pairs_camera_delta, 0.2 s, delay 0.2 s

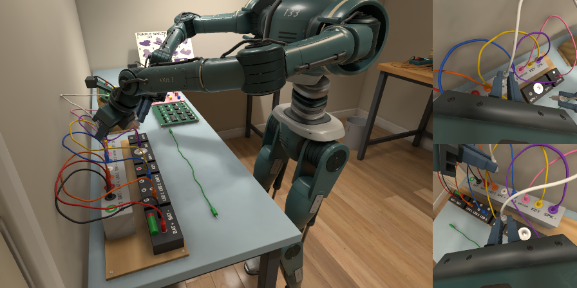R -247 -83 897, -30 93 -20, -87 -18 46, 11. L -312 -29 773, -60 56 57, 33 -48 82, 11. Base. Camera 1365, 0 -88 -48

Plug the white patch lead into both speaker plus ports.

R: position x=+2 y=+70 z=+40 rotation rx=+0.5 ry=-1.7 rz=+3.1 grip=-11 | L: position x=+1 y=+50 z=+29 rotation rx=+0.6 ry=-1.9 rz=+3.3 grip=-11 | base forward=+0 left=+0 turn_left=+0.0
